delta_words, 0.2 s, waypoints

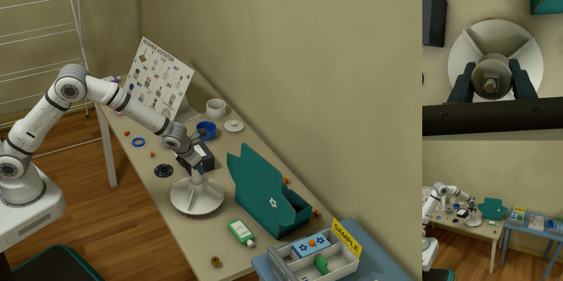R -38 1242 1386, 33 91 26, 61 0 -79, 40. Base. Camera 1409, 1 62 78, 100 -1 0

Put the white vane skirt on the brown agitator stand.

R up 2 tipaway 0 open 20 B500500500
